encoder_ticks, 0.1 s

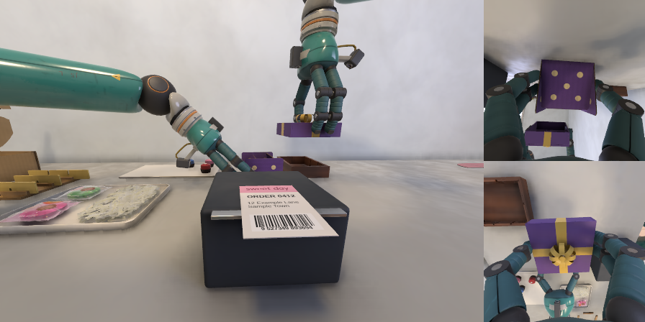R joints 129 81 -80 114 -72 91 70, 471 -214 142, 0 0 -100, -99 13 0, 85, tips 0 -55 146, 12 48 147, -12 48 147. L joints 103 47 -70 94 -72 47 52, 516 -97 36, -8 -73 -68, 100 -10 -1, 77, tips 0 51 146, 12 -43 147, -12 -43 147. Torso joints 324. Base. Camera 179 -19 138, 96 -19 -21, -20 -98 0
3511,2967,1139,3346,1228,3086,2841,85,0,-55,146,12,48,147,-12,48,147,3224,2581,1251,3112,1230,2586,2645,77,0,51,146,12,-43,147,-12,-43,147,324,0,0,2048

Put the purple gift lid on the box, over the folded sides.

3526,2883,1136,3283,1225,3090,2851,71,0,-48,146,12,43,147,-12,42,147,3224,2581,1251,3111,1230,2586,2646,62,0,45,146,12,-38,147,-12,-37,147,322,0,0,2048
